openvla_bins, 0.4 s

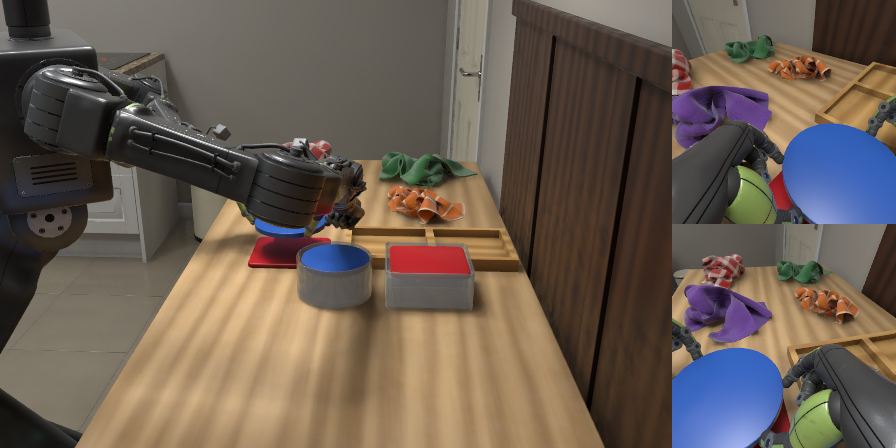R -32 4 1381, -45 66 60, 56 -31 77, 33, tips 15 13 124, 15 80 125, 6 43 74, -10 40 67, -21 39 60. L -152 -23 1457, 47 88 2, -55 31 -78, 32, tips 11 -15 124, 13 -81 125, 6 -44 68, -10 -41 61, -21 -40 55. Base. Camera 591, 0 -93 -37

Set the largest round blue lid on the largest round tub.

145 130 72 129 170 143 45 126 131 128 127 126 128 128 128 124 128 128 125 129 128 125 160 123 88 128 169 145 47 128 128 128 128 128 128 128 128 129 128 128 129 128 128 128 128 128 128
